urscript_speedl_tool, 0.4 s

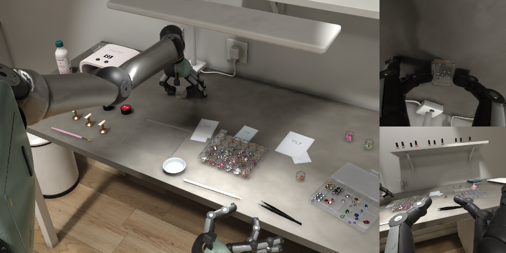R 85 764 668, 64 -18 74, 76 6 -65, 42, tips 0 -30 145, 23 102 129, 0 29 146, -23 99 132. L -66 845 1326, 8 98 20, -100 6 8, 34, tips 0 27 128, 23 -83 143, 0 -25 131, -23 -78 145. Camera 860, -3 60 80, 100 4 0

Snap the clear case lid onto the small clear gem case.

speedl(in_tool([0.000, 0.000, 0.000, 0.00, 0.00, 0.00]), a=5) # right
rq_move(170) # right
set_thumb([0.000, 0.000, 0.000]) # right
set_index([0.000, 0.000, 0.000]) # right
set_middle([0.000, 0.000, 0.000]) # right
set_ring([0.000, 0.000, 0.000]) # right
speedl(in_tool([0.001, 0.000, -0.019, 0.18, -0.16, -0.03]), a=5) # left
rq_move(216) # left
set_thumb([0.000, 0.000, 0.000]) # left
set_index([0.000, 0.000, 0.000]) # left
set_middle([0.000, 0.000, 0.000]) # left
set_ring([0.000, 0.000, 0.000]) # left
